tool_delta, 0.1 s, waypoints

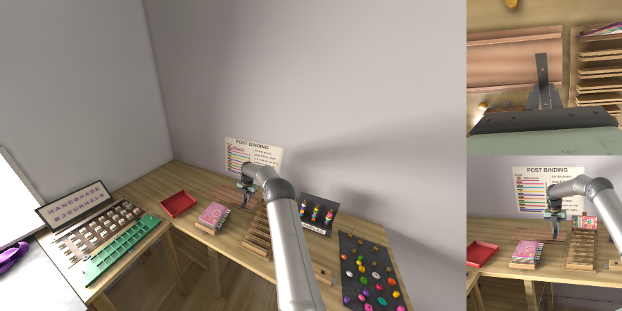R 79 670 717, 0 100 0, 88 0 -47, 18. Base. Camera 735, 0 46 89, 100 0 0

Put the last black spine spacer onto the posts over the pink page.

R454457480499500500482 B500500500
